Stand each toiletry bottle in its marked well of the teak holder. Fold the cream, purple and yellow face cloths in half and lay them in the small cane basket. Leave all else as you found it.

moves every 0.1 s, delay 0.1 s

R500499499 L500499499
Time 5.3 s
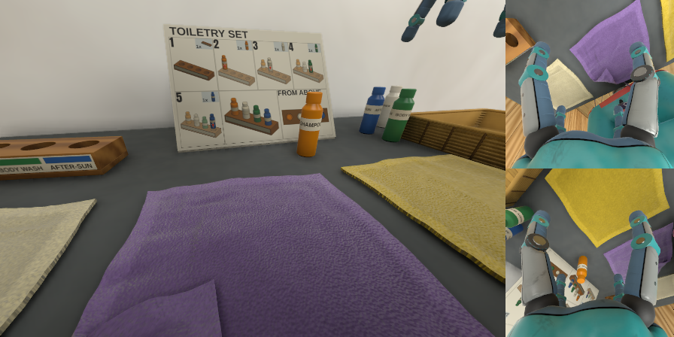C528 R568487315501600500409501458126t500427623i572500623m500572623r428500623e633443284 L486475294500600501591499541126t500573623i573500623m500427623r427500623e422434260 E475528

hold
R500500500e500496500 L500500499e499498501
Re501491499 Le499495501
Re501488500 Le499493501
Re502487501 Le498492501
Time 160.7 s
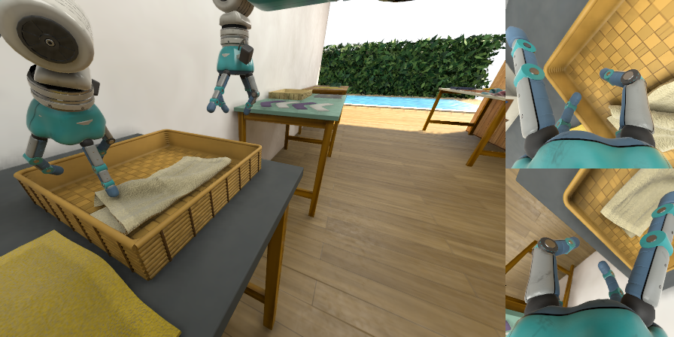C528 R491519364500600500410500543043t500472623i597500608m500528623r404500609e555465326 L424533323456587523547500588043t500528624i592500612m500472623r405500609e405460259 E475528

L507480498498496495500
L512485498497493491500
L515489497497490488500
L517491496496489486500
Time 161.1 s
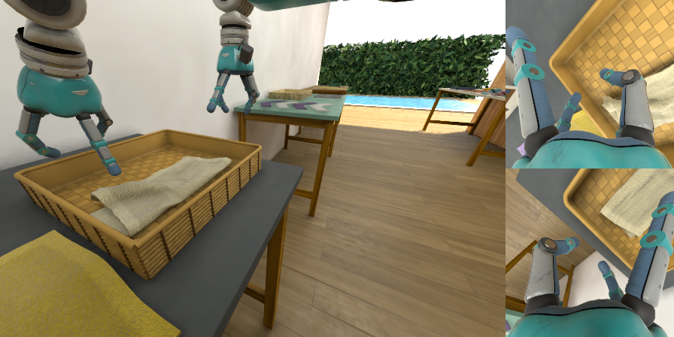C528 R491519364500600500410500543043t500472623i597500608m500528623r404500609e555465326 L429525322465592515537499593043t500528624i592500612m500472623r405500609e405457259 E475528

L518492495496490485500
L518492495496490486500
L518492495496489486500
L518493496496490487500
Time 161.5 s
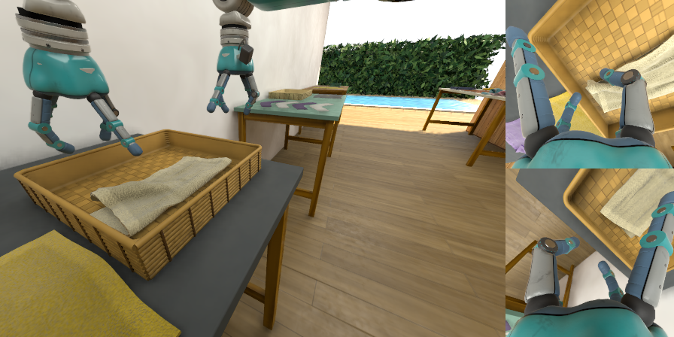C528 R491519364500600500410500543043t500472623i597500608m500528623r404500609e555465326 L436523320482598506524498597043t500528624i592500612m500472623r405500609e404458259 E475528

L516493496497491488500
L513494496498493490500
L508496497499495493500
L504498499499497497500
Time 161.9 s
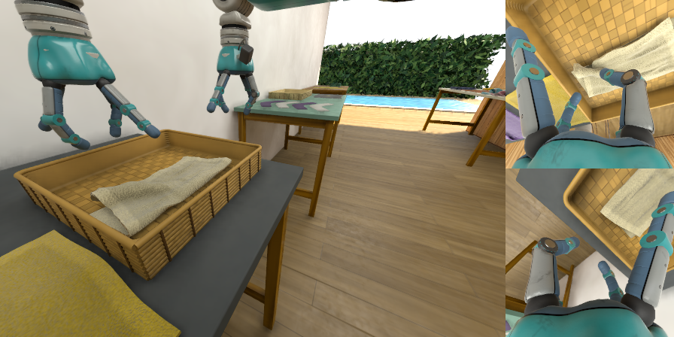C528 R491519364500600500410500543043t500472623i597500608m500528623r404500609e555465327 L443521319499600501511499599043t500528624i592500612m500472623r405500609e403459258 E475528

hold
L501498499
hold
hold
hold
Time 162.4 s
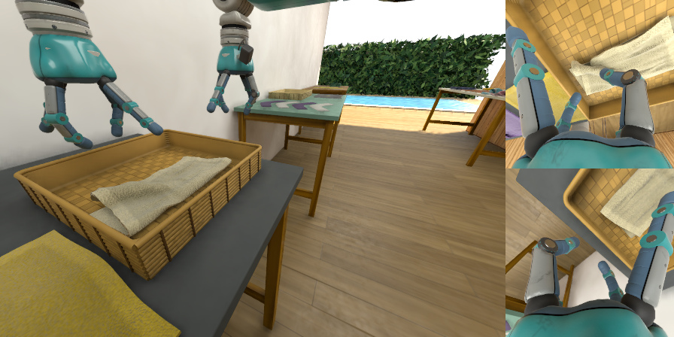C528 R491519364500600500410500543043t500472623i597500608m500528623r404500609e555465327 L443520319499600500510500599043t500528624i592500612m500472623r405500609e403460259 E475528

R496500494500503500500 L495500498500496500500
R491502488500507500500 L489502497500492500500
R486504482500511500500 L483504495500488500500
R483506479500513500500 L479505494500484500500
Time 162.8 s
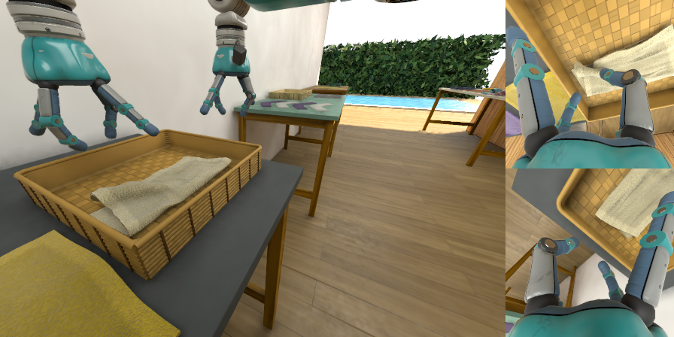C528 R488520359500600500414500552043t500472623i597500608m500528623r404500609e554466326 L439522318500600500499500600043t500528624i592500612m500472623r405500609e401460257 E475528

R480507476500515499500 L477506494500482500500
R480507475499515499500 L476506494500481500500
R480507475499515500500 L476506494501482500500
R480507476500515500500 L476506494501482500500
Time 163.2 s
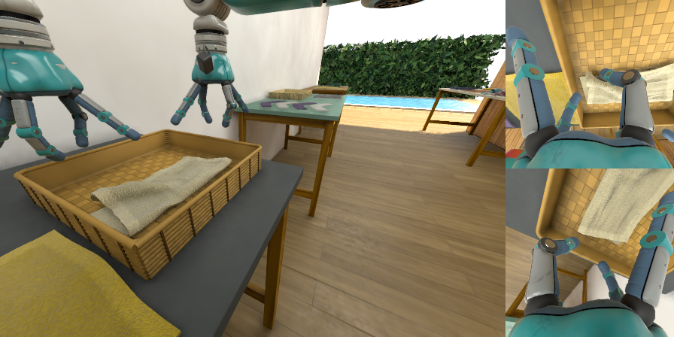C528 R479524349500600500428500569043t500472623i597500608m500528623r404500609e549468325 L428525316500600500472500596043t500528624i592500612m500472623r405500609e394461252 E475528

R481507476500515500500e487500496 L477506494500482500500
R482506478500514500500 L478505494500483500500
R486504483500511500500 L483503496500487501500
R491504487500507500500 L489503496500492501500
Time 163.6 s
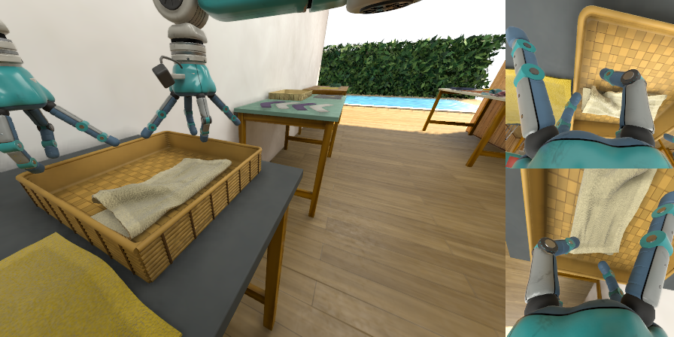C528 R472529340500600500443500582043t500472623i597500608m500528623r404500609e543469324 L419529314500600500450500586043t500528624i592500612m500472623r405500609e390463249 E475528

R496501494500504500500 L495501498500496500500
L499499499
hold
L501498499500500500500
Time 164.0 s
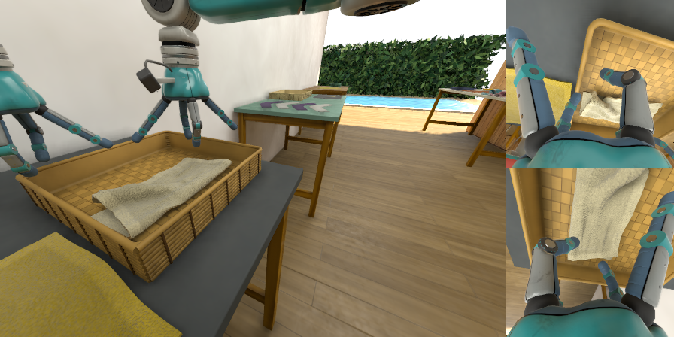C528 R471529339500600500446500584043t500472623i597500608m500528623r404500609e542470323 L418529313500600500446500584043t500528624i592500612m500472623r405500609e389463248 E475528

hold
hold
B499500502
B497500509
B495500520
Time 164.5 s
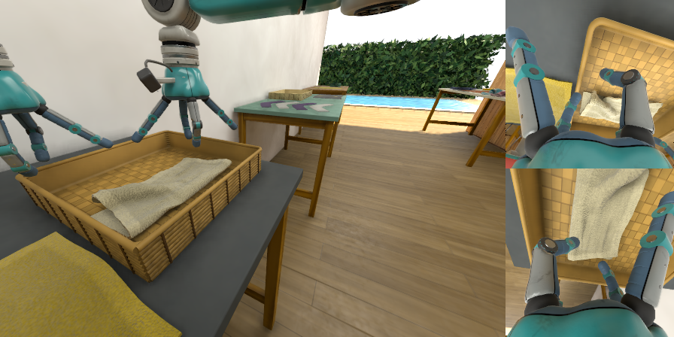C528 R471529339500600500446500584043t500472623i597500608m500528623r404500609e542470323 L418529313500600500446500584043t500528624i592500612m500472623r405500609e389463247 E475528

R500498497 L500498498 B492500530
R499498498 B488501540
B485502549
L500498498 B483504558
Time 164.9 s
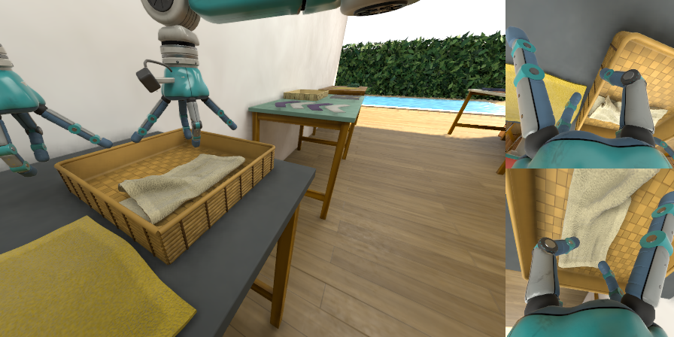C528 R470529338500600500446500584043t500472623i597500608m500528623r404500609e542470323 L418529313500600500446500584043t500528624i592500612m500472623r405500609e389463248 E475528

R500499499 B481505569
R500499499 L500499499 B480506581
R499498499 B478507593
L498499499 B476509599
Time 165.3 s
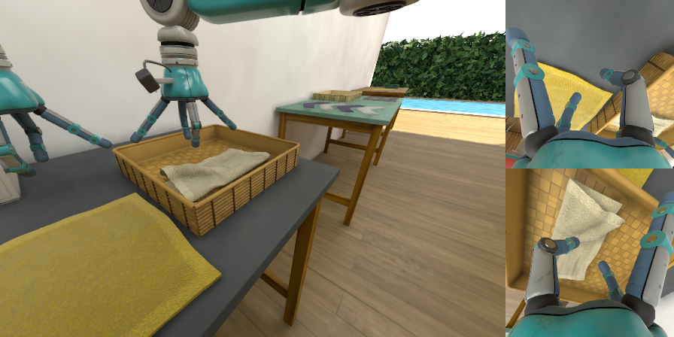C528 R470529338500600500446500584043t500472623i597500608m500528623r404500609e541470323 L417529313500600500446500584043t500528624i592500612m500472623r405500609e388463248 E475528

L499499499500499500500 B475511604
R500499499 B474513605
B473516606
R500499500500499500500 B474519604
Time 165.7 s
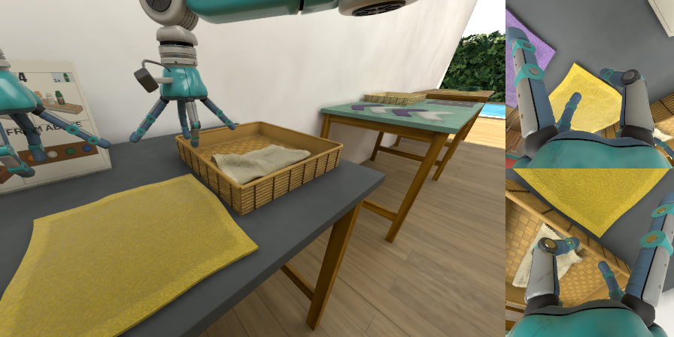C528 R470529338500600500446500584043t500472623i597500608m500528623r404500609e541470323 L417529313500600500446500584043t500528624i592500612m500472623r405500609e388463248 E475528

B475522601
B475524598
B476527592
B479530583
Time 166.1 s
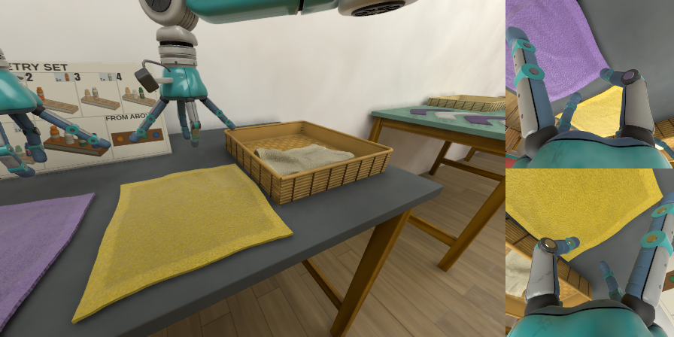C528 R470529338500600500445500584043t500472623i597500608m500528623r404500609e541470323 L417529313500600500446500584043t500528624i592500612m500472623r405500609e388463248 E475528

L500499501 B482532577
B485534570
L500499500 B489536560
R501498499500501500500 B493538550
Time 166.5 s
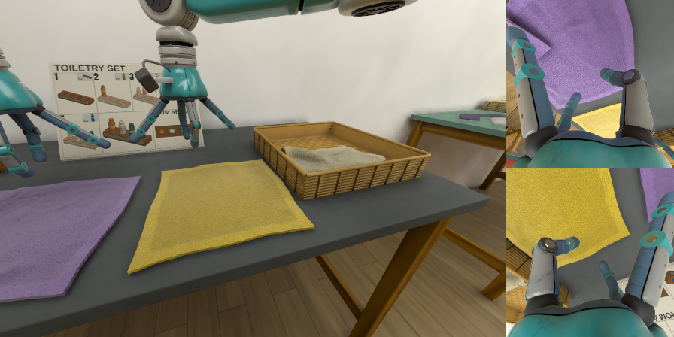C528 R470529338500600500445500584043t500472623i597500608m500528623r404500609e541470323 L417529313500600500446500584043t500528624i592500612m500472623r405500609e388463247 E475528

B497539541
R501498499 L501498499500501500500
hold
R501500500 L501499501
